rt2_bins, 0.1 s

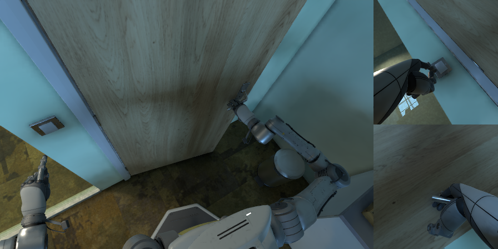R 642 -313 926, 70 -5 -71, 63 50 59, 44, tips 14 21 134, 25 82 136, 6 81 135, -11 82 131. L 423 543 1073, 82 1 -58, -58 2 -82, 0, tips 27 -86 102, 31 -119 131, 5 -44 71, -11 -41 63. Camera 142 163 1886, 42 -19 -89, -23 -97 10

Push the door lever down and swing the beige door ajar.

0 112 128 128 128 129 125 149 128 128 128 128 128 128 128 128 128 128 128 128 128 128 128 128 128 128 255 128 128 128 128 128 128 128 128 128 128 128 128
